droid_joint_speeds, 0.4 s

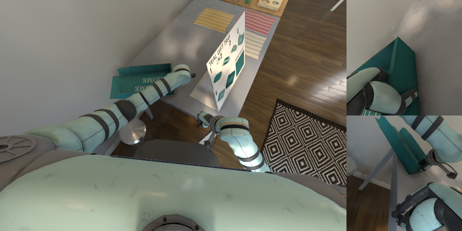R joints -2 24 -35 144 43 -107 47, 274 -101 886, -1 -1 -100, 84 54 -1, 0, tips 11 39 100, 22 40 105, 3 40 105. L joints 46 5 -42 69 33 -115 126, 536 62 821, 0 0 -100, -75 -66 0, 0, tips 29 -43 99, 16 -50 105, 4 -38 99. Torso joints 296. Base. Head 6 63. Camera 91 5 1400, 38 5 -92, 10 -100 -1

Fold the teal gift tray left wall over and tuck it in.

[0.00, 0.00, 0.00, 0.00, 0.00, 0.00, 0.00, 0.99, 0.000, 0.000, 0.000, -0.003, -0.001, -0.001, 0.000, 0.000, 0.000, -0.01, 0.00, 0.00, 0.01, 0.00, -0.02, 0.01, 1.00, 0.000, 0.000, 0.000, 0.000, 0.000, 0.000, 0.000, 0.000, 0.000, 0.000, 0.000, 0.000, 0.000, 0.00, 0.00]
